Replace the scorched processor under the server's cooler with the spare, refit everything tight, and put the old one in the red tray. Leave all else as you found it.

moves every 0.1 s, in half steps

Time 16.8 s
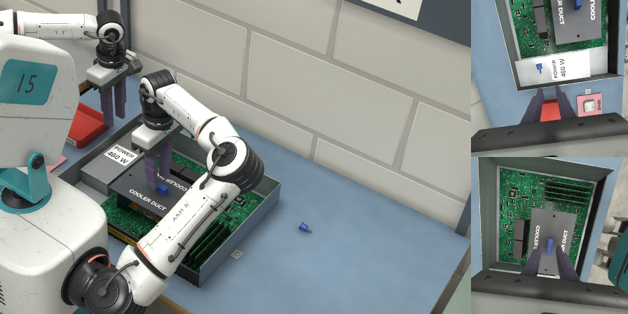C542 R474799557500600500444500417035e513725493 L443796607500600500444500417032e371724584

R500520500
R502518500
R500518500
R500516500
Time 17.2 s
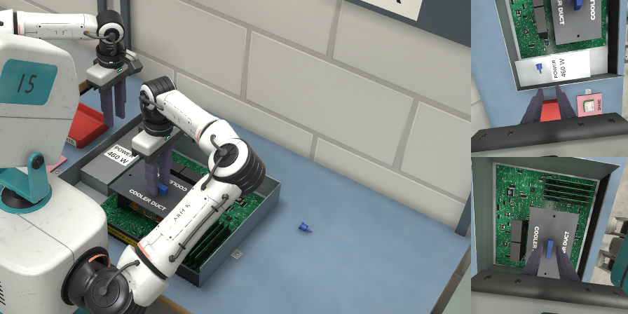C542 R474803556500600500444500417035e514727494 L443796607500600500444500417032e371724584

R500510500
hold
hold
R500500500500500500465
hold
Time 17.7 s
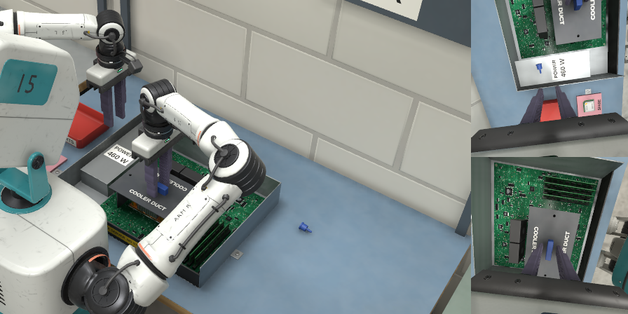C542 R474804556500600500444500417035e514727494 L443796607500600500444500417032e371724584

hold
hold
hold
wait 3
R500490500 L500500500500500500503
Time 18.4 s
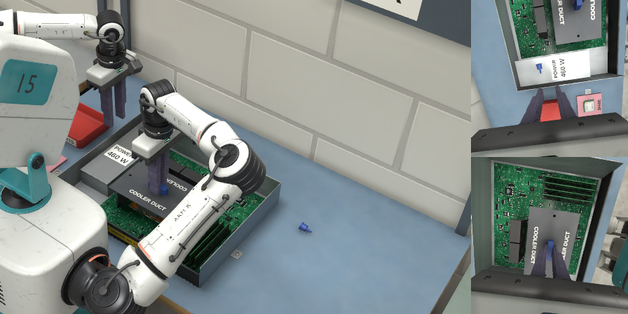C542 R474804557500600500444500417013e514727494 L443796607500600500444500417032e371724584

R500480500
R500468500
R500462500
R500460500
